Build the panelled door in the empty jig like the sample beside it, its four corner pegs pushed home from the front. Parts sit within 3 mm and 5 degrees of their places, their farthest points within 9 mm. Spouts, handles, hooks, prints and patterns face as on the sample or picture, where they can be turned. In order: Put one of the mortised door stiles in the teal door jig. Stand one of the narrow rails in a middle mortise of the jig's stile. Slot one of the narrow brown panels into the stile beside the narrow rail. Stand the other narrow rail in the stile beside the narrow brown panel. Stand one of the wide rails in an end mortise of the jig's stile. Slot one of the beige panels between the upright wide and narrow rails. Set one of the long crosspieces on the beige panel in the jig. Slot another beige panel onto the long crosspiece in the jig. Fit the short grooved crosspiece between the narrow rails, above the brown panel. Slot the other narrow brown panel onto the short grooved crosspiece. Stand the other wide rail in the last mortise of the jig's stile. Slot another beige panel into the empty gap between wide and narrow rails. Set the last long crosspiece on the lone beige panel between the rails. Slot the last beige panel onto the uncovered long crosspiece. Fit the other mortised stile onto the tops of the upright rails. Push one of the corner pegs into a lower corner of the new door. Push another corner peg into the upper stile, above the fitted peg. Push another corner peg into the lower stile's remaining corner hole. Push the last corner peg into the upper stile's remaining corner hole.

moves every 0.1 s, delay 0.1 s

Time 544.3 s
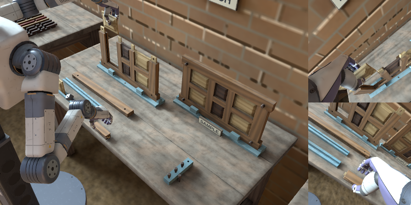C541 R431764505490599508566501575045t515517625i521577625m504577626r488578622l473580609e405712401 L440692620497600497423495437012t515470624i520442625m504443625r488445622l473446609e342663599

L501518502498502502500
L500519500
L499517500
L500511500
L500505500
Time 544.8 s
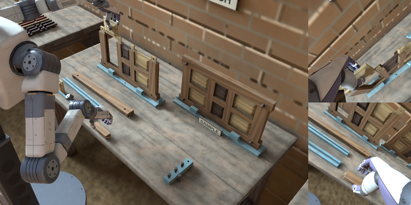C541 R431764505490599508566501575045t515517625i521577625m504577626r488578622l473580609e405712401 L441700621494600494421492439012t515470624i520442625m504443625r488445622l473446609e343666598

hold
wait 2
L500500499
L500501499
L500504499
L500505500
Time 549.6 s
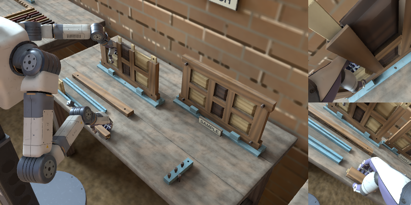C541 R431773505491599509567499574036t515522624i521574625m504572625r488574622l473575609e401713402 L440751620494600495423492437030t515476624i520430625m504431625r488430622l472429609e344690589

Rt500503500i500496500m500495500r500495500l500495500
Rt500503500i500496500m500495500r500495500l500495500
Rt500503500i500496500m500495500r500495500l500495500
Rt500503500i500496500m500495500r500495500l500495500
Rt500499500i500496500m500501500r500495500l500495500
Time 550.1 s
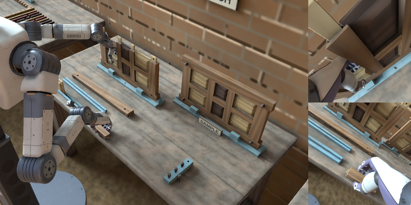C541 R431773505491599509567499574027t515525624i521568625m504566626r488566622l473567609e401713402 L440751620494600495423492437030t515476624i520430625m504431625r488430622l472429609e344690589

Ri500496500r500495500l500495500
Rt500501500i500501500m500499499
Rt500513498i500497499m500495499r500499499
Rt501523494i499491497m500492498r500496499
Rt502529490i499486495m500492497r500495498
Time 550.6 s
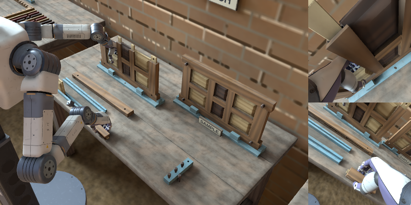C541 R431773505491599509567499574024t516526624i521566625m504565625r487562622l473562609e401713402 L440751620494600495423492437030t515476624i520430625m504431625r488430622l472429609e344690589

Rm501491497
Ri500484495m501490496l500499500
Rm501490497
hold
Rr501496499
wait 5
R500496500t499527490i499485495e504499498 L500494500
R500489500e505498497 L500487500
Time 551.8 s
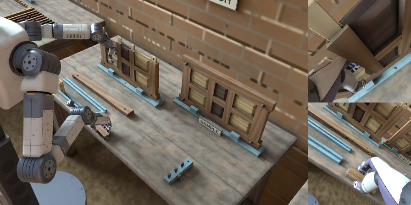C541 R431773505491599509567499574022t517528624i521565625m504564625r488561622l473561609e401713402 L440751620494600495423492437030t515476624i520430625m504431625r488430622l472429609e344690589

R500479501e505497497 L500474500e496487509
R501472504500500498500e504500500 L499464500
R503472516501500495500 L500454500
R506479529501500491500 L500451500
R509489544501500487500 L500450501
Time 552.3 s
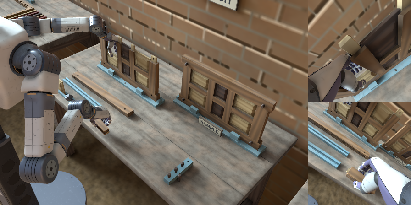C541 R432763507494599509567497574022t516528624i521565625m504564625r488561622l473561609e403714403 L440738620494600495423492437030t515476624i520430625m504431625r488430622l472428609e342684593

R511496554502500484500 L501450501
R509494557504499483500 L500451500
R506489555506499482500e500524545 L500450500e502474507
R502482552509499483500e510517537 L499450500e501473507
R500479549511498484500e520513531 L496456500
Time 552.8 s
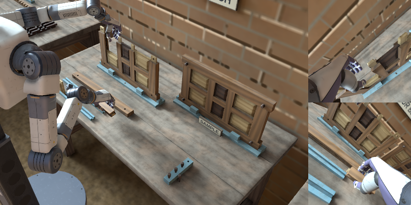C541 R436759532519597515563477574022t516528624i521565625m504564625r488561622l473561609e399729425 L440713620494600495423492437030t515476624i520430625m504431625r488430622l472428609e342673596

R498475548513497485500e516511530 L480474498500498500500
R497473547513497485500e519509530 L462495496500496499500
R495471546514498485500t498526491m500490496e516508531 L448512496501495499500
R494470546515497485500e522506533 L442517496501494499500
R494470545515497485500e518505533 L442519495501494500500
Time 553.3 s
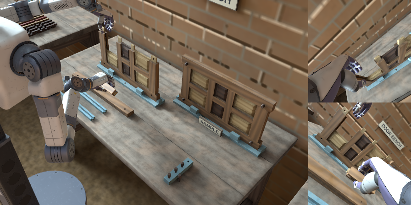C541 R436746556542584535551447568022t516528624i521565625m504564625r488561622l473561609e408735441 L428704619495600496426494434030t515476624i520430625m504431625r488430622l472428609e330670602

R495469544515497485500e524503536 L442519494500494500500
R494468543515497486500e522501537 L444519493500495499500
R494467544516496486500e528498540 L442520494500494499500
R493467544516496486500e522496541 L442519495501494499500
R494468544515496486500e516496541 L442519495501494500500
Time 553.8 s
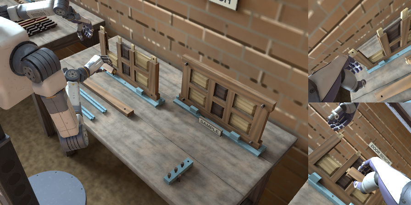C541 R434730579557560556531421553022t516527624i521565625m504564625r488561622l473561609e418736459 L400713615498600497432496426030t515476624i520430625m504431625r488430622l472428609e302677603

R494467544516496486500e510495542 L443519494501495500500
R495467544516496486500e510492543 L443519494500495500500
R494467544516496486500e511488545 L443519495501494500500
R495468545515497486500e512484548 L442519495501494499500
R496471543514497486500 L445518494501495499500
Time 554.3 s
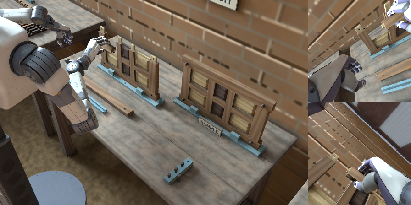C541 R431712601564528572508405530022t516527624i521565625m504564625r488561622l473561609e424733480 L372722613499600499440498420030t515476624i520430625m504431625r488430622l472428609e274678596

R499475541513497487500 L450516495500495500500
R505485536510497491500 L462512496500496500500
R511496531507498495500 L476508498500497500500
R512504520503499498500 L489504499
R510506512501500499500
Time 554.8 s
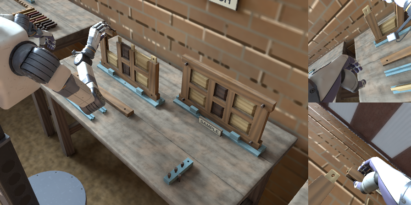C541 R431702620563501578489401511022t516527624i521565625m504564625r488561622l473561609e429723501 L351729610500600500446500416030t515476624i520430625m504431625r488430622l472428609e254672586

R506504505
L500500500
hold
hold
R499504500500501500500
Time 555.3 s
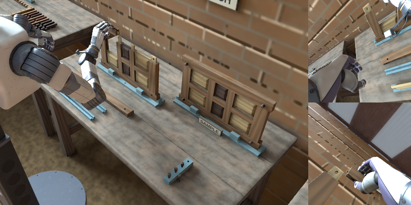C541 R434703624563500578488401509022t516527624i521565625m504564625r488561622l473561609e429721504 L350729610500600500447500415030t515476624i520430625m504431625r488430622l472428609e253671585

R498508500501501500500
R498514500
R500516500
R500515500
R500510500
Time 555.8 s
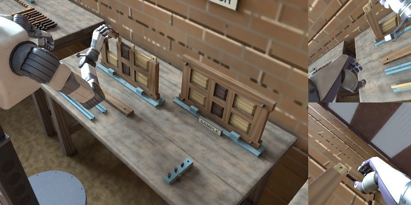C541 R433708624564499577488401509022t516527624i521565625m504564625r488561622l473561609e428721505 L350729610500600500447500415030t515476624i520430625m504431625r488430622l472428609e253671585

hold
hold
R500500500
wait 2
R500502500500501501500
R500503500
R500505500
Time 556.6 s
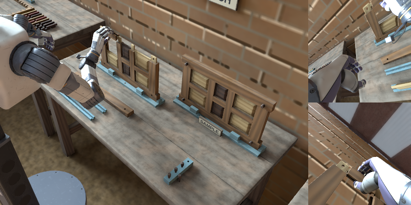C541 R433711624564499577489401509022t516527624i521565625m504564625r488561622l473561609e427721505 L350729610500600500447500415030t515476624i520430625m504431625r488430622l472428609e253671585

R501506500t497526490m501489495
R500507500
R500508500l500498499
R500508500
R500508500t499527491i500487496m500490496
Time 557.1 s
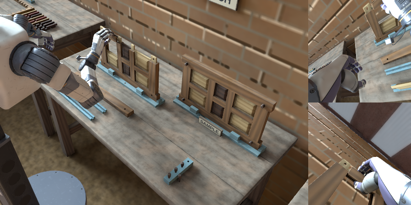C541 R434713624564500576489401509022t515527624i521564625m504563625r488561622l472561609e426721506 L350729610500600500447500415030t515476624i520430625m504431625r488430622l472428609e253671585

R500507500
R500506500
hold
R500502500
hold
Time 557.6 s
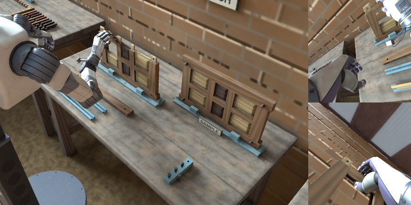C541 R434716624564500577489401509022t515527624i521564625m504563625r488561622l472561609e425721506 L350729610500600500447500415030t515476624i520430625m504431625r488430622l472428609e253671585

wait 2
R500503500
R500506500
R500510500
R500513499500499500500
R500513499
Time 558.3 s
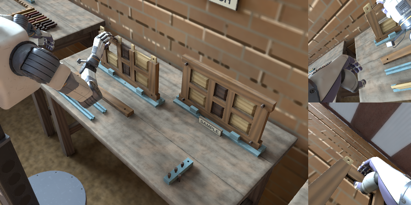C541 R434718624564500577489401509022t515527624i521564625m504563625r488561622l472561609e424721507 L350729610500600500447500415030t515476624i520430625m504431625r488430622l472428609e253671585

R500510500
R500505500
R500502500
hold
Rt500527491l501499500
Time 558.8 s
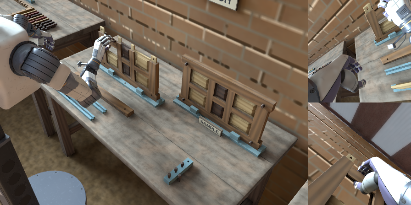C541 R433723623564500577489401509022t515527624i521564625m504563625r488561622l472561609e423721507 L350729610500600500447500415030t515476624i520430625m504431625r488430622l472428609e253671585

hold
Rt500514496i500493498m500495498r500498499 L502501497500501500500t500503500i501497500m500497500r500497500l500497500
Rt499500500i499500500m500499500r500499500l499500500 L505504493499502500500
R500501500t500498500i500502500m500502500r500502500l499502500 L510509484498505500500i500498500
Rt500497500i500504500m500504500r500505500l500505500 L517514475498508500500l500499500
Rt500491500i501511500m500509500r500513500l500513500 L523519465497510500500
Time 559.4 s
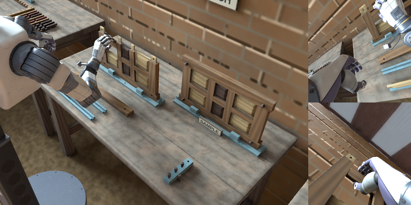C541 R433723623564500577489401509026t515524624i521566625m503565625r487562622l472562609e423721507 L352731606500600498443499418036t515479624i521428625m504428625r488428622l472426609e254673586

Ri500511500m500511500l499514500 L525521459497511500500
Rt500496500i500506500m500507500r500509500l500511500 L525520455499512500500
L523517452502511499500e523525504
Rt500501500i500499500 L519517455503509499500
Rt500501500 L514518464503507499500
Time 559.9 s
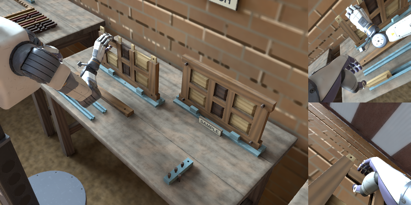C541 R433723623564500577489401509043t515517624i521576625m503575625r487576622l472578609e423721507 L364741585500600497429498430036t515479624i521428625m504428625r488427622l472425609e264684588

R498500498m501500500 L509517477502505500500
R495499495 L503515489
R490499490 L501510497
R484499484
R484500477499501500500
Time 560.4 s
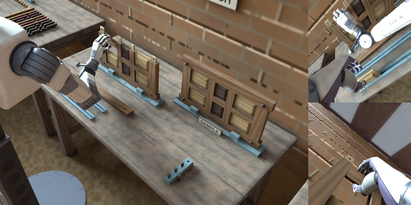C541 R431722621564500577489401509042t515518624i521576625m504575625r487576622l472578609e423722505 L367748577500600500425500434036t515479624i521428625m504428625r488427622l472425609e269692587

R490504472499502498500
R504508467497504497500
R518513463495505497500
R526513462492505500500
R525509464490503504500 L500500500
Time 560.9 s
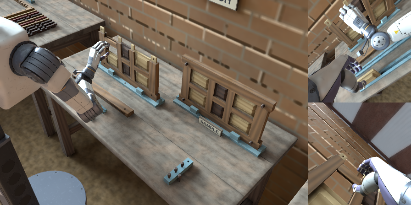C541 R432726605568502573487402515042t515518624i521576625m504575625r487576622l472578609e427728492 L367748577500600500425500434036t515479624i521428625m504428625r488427622l472425609e269692587

R520504467488502508500
R516501469487501511500
R515501470487501512500e502505457
R515500470487501513500e500504460
R515499470486501513500e500501463
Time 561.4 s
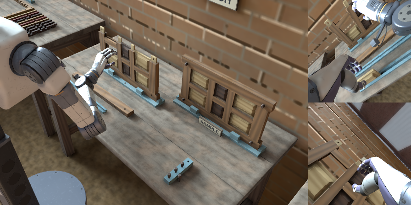C541 R441729590567528568502407536042t515518624i521575625m504575625r487576622l472578609e433731470 L367748577500600500425500434036t515479624i521428625m504428625r488427622l472425609e269692587

R514498470486501514500e503499466
R513498471486501515500e506496470
R513499472486500515500e511494475
R514499472485500515500e516490478
R514499472485500515500e520488481
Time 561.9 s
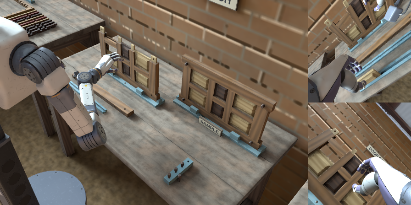C541 R448729575557558557524421557042t515518624i521575625m504575625r487576622l472578609e435730454 L367748577500600500425500434036t515479624i521428625m504428625r488427622l472425609e269692587

R513498472485501515500e524485485
R513499473485501516500
R513499473485500516500
R513499473485500516500
R514499473485500515500
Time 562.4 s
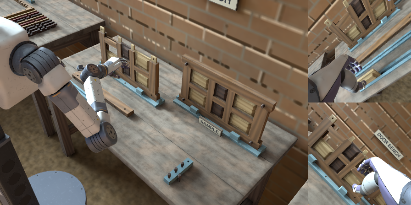C541 R454729561539583539541446574042t515518624i521575625m504575625r487576622l472578609e447723446 L367748577500600500425500434036t515479624i521428625m504428625r488427622l472425609e269692587

R514500473485500516500
R514500473485500516500
R513500473485500516500
R513500474485500515500
R513500475486500515500
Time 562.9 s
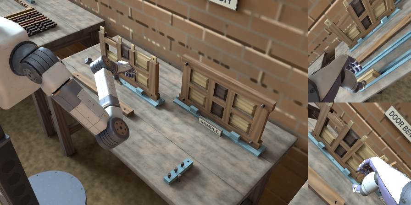C541 R460730547516598516551478583042t515518624i521575625m504575625r487576622l472578609e459712441 L367748577500600500425500434036t515479624i521428625m504428625r488427622l472425609e269692587

R511500479488501513500
R507500485491501509500
R504500492495500505500
R502500497
R500500499499500501500
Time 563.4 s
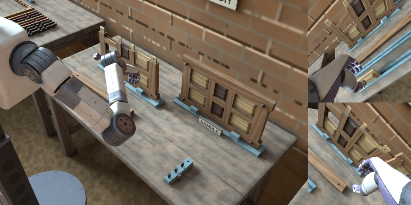C541 R464730538500600500553500585042t515518624i521575625m504575625r487576622l472578609e465704438 L367748577500600500425500434036t515479624i521428625m504428625r488427622l472425609e269692587

hold
R500500500
hold
L500503500
L500506500
L499512500
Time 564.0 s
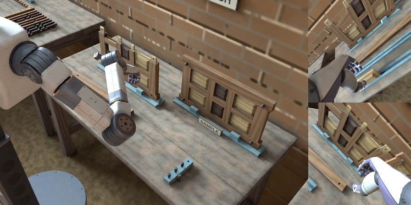C541 R464730538500600500553501585042t515518624i521575625m504575625r487576622l472578609e466704438 L367748578500600500425500434036t515479624i521428625m504428625r488427622l472425609e269692587

L499517500
L500521499
L500522500
L500522499
L499520500
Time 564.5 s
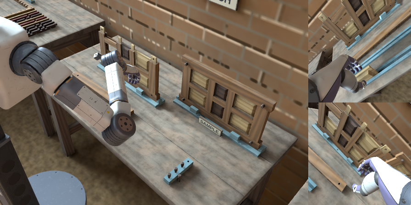C541 R464730538500600500553501585042t515518624i521575625m504575625r487576622l472578609e466704438 L367757577500600500425500434036t515479624i521428625m504428625r488427622l472425609e269695585

L499515499
L500510500
L500505500
hold
hold
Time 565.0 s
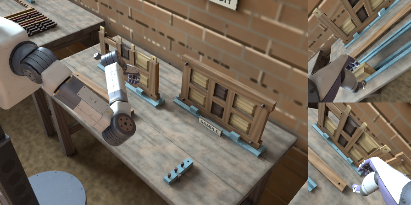C541 R464730538500600500553501585042t515518624i521575625m504575625r487576622l472578609e466704438 L367763577500600500425500434036t515479624i521428625m504428625r488427622l472425609e269698583

Lt500495500i500505500m500505500r500505500l500505500
hold
Li500505500m500505500r500505500l500505500
Lt500496500i500505500m500505500r500506500l500505500
Lt500496500i500505500m500505500r500505500l500505500
Lt500496500i500505500m500505500r500506500l500505500
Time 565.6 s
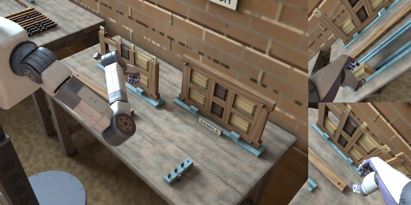C541 R464730538500600500553501585042t515518624i521575625m504575625r487576622l472578609e466704438 L367763577500600500425500434024t515473624i521434625m504434625r488434622l472432609e269698583

Lt500496500i500505500m500505500r500506500l500505500
Lt500496500i500505500m500505500r500506500l500505500
Lt500496500m500505500r500506500l500505500
Lt500499500i500502500m500501500l500506500
Lt501491497i500504498m500501499r500502499
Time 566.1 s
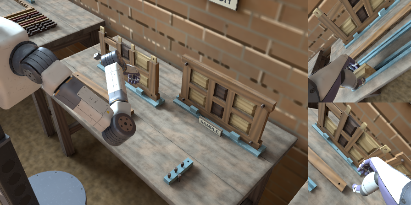C541 R464730538500600500553500585042t515518624i521575625m504575625r487576622l472578609e466704438 L367763577500600500425500434014t515470625i521440626m504441626r487443622l472440609e269697583

Lt502483494i500508497m500502498r500503499
Lt502478492i500510496m500504498
Lr501504498
Li499511496m500505498r501505498l500502499
L500500500500499500500
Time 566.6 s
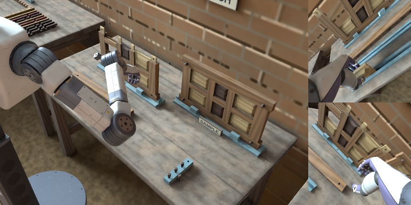C541 R464730538500600500553501585042t515518624i521575625m504575625r487576622l472578609e466704438 L367763577500600500425500434012t515468624i521441625m504441625r487443622l472444609e269697583

Lr500504498
Lt501480493l501500500
hold
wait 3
L500495500
L500490500e500494505
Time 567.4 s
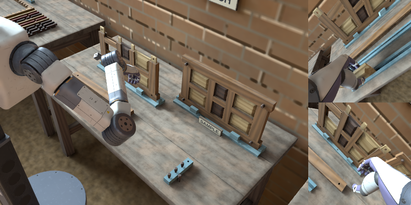C541 R464730538500600500553500585042t515518624i521575625m504575625r487576622l472578609e466704438 L367763577500600500425500433012t515468624i521441625m503442625r487443622l473444609e269698583

L501480500
L503472501
L510465506
L520462511
L530462516
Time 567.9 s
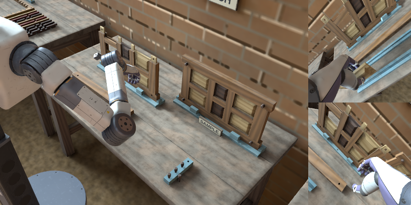C541 R464730538500600500553500585042t515518624i521575625m504575625r487576622l472578609e466704438 L369751579500600500426500433012t515468624i521441625m503442625r487444622l473445609e270694586

L537462519
L540463521e539492519
L541462521e541489519
L540463521e541487517
L540463521
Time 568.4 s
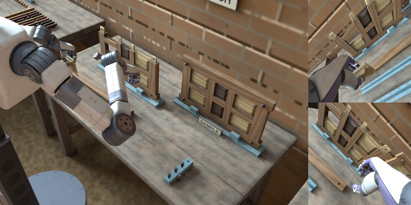C541 R464730538500600500553501585042t515518624i521575625m504575625r487576622l472578609e466704438 L387733588500600500425500433012t515468624i521441625m503442625r487444622l473445609e286691595

L540463521
L541462521
L541462521
L540463521501500500500
L540463521
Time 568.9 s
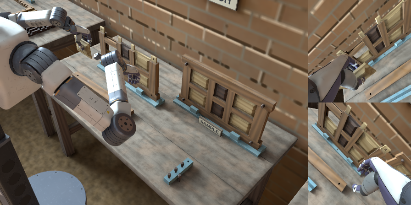C541 R464730538500600500553501585042t515518624i521575625m504575625r487576622l472578609e466704438 L407715599500600500425499433012t515468624i521441625m503442625r487444622l473445609e307684601

L540463521
L540462521e539475501
L540462522e539473499
L539465521t500480493r501503499e537472497
L538469521
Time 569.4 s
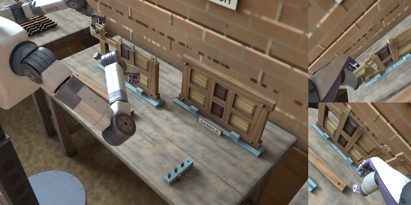C541 R464730538500600500553501585042t515518624i521575625m504575625r487576622l472578609e466704438 L426697610499600500425500433012t515468624i521441625m503442625r487444622l473445609e326673602

L533479520
L527491518
L518502513
L510506509
hold
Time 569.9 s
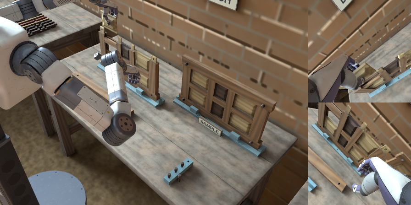C541 R464730538500600500553501585042t515518624i521575625m504575625r487576622l472578609e466704438 L440691618499600500425500433012t515468624i521441625m503442625r487443622l473445609e341665599

hold
L500500499
hold
hold
hold
L501501501498502501500
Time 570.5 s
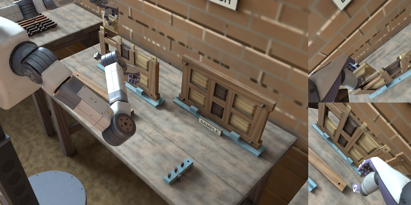C541 R464730538500600500553501585042t515518624i521575625m504575625r487576622l472578609e466704438 L440692619500600500426500433012t515468624i521441625m503442625r487443622l473445609e341666598

L502503502497504502500
L502509502497504502500
L501515501
L499519501
L499518501500500500500t499481493m501504498
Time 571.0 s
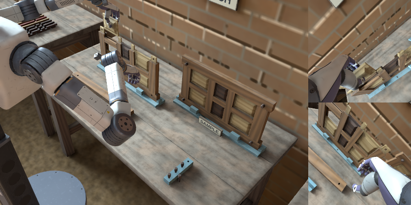C541 R464730538500600500553501585042t515518624i521575625m504575625r487576622l472578609e466704438 L441696619497600497423496437012t515468624i521441625m503442625r487443622l473445609e342667598

L499514500
L500510500
hold
hold
hold
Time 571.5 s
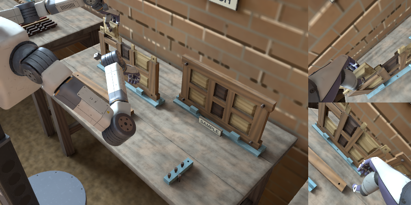C541 R464730538500600500553501585042t515518624i521575625m504575625r487576622l472578609e466704438 L440701619497600497423496437012t515468624i521441625m504442625r487443622l473445609e342670597

L500500499
L500501498501499500500
L500504498
L500506499
L500506500
L500505500
hold
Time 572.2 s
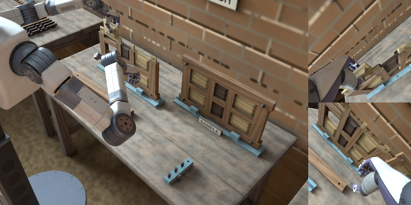C541 R464730538500600500553501585042t515518624i521575625m504575625r487576622l472578609e466704438 L440703619497600498423497436012t515468624i521441625m504442625r487443622l473445609e341671597

hold
hold
L500502500t500477492i499513495m500505498r501504498
L499505500t501469487i499517493m500507497r501506498l500501500
L499509500500500501500t501468486i499518493
L499512501i500519493m501508497
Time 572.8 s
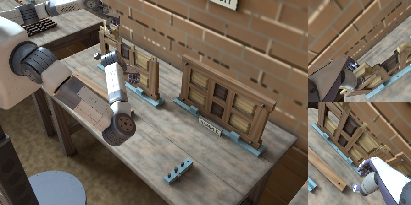C541 R464730538500600500553501585042t515518624i521575625m504575625r487576622l472578609e466704438 L440705619497600498423497436011t515468624i520441625m504442625r488443622l473445609e341672597

L500517501t502468486
L500521500499500500500
L500523500
L499524500e498508499
L499525500
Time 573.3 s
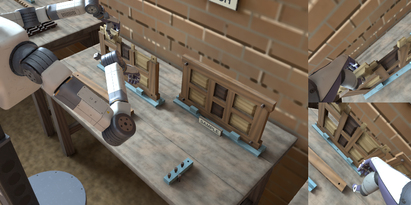C541 R464730538500600500553500585042t515518624i521575625m504575625r487576622l472578609e466704438 L440713619497600497423496436011t516468624i522441626m505442625r488444622l473445609e341676596

L499525501
L499524501
L500523500500500501500
L500518500
L499514500
